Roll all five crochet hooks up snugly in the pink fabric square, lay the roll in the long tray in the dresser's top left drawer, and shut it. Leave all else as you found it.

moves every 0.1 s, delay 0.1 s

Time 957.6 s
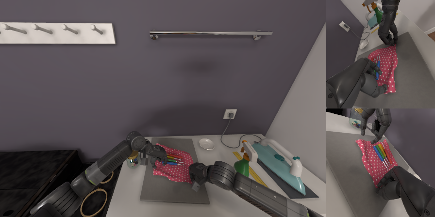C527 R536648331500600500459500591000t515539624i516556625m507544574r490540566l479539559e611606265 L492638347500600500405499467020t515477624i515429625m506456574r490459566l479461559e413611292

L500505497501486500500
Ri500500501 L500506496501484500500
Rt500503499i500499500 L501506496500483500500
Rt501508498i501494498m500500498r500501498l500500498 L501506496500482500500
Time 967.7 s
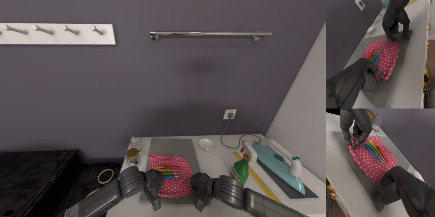C527 R536649319500600500459500591013t515528624i515568625m506544574r490540566l478539560e615606259 L490648321501600500434500425000t515465624i518443626m506456570r490459560l478460555e405624273

Lt500508500i498491499m500500502r500500502l501501503
Ri500502500 Li499499499m500500502r500500502l500500501
Ri500500501 Lm500500501r500500502l500500501
Ri500498501 Lr500500502
Ri500497501 Lr500500502
Ri500496500
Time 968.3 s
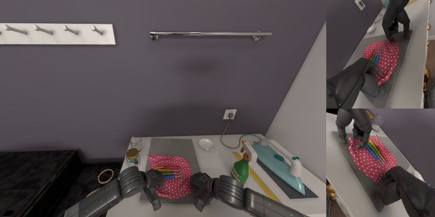C527 R536649319500600500460500591017t515526624i514573626m506543574r490540566l478539560e615606259 L490648321501600500434500425018t515476624i515430625m506456574r490459565l478461560e405624273

hold
Ri501495499
Ri501495499
Ri501495499
hold
R500496499i500497500 L499495499
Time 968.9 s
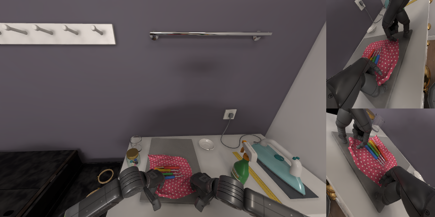C527 R536649319500600500459500591015t515526624i515569625m506543574r490540566l478539560e615606259 L490648321501600500434500425018t515476624i515430625m506456574r490460566l478461560e405624273

R499489499 L499489500
R495480502500501500500i500499500 L499480504
R489473504500502500500i500501500 L499471510500501500500
R479475510499505500500 L497473521500504500500
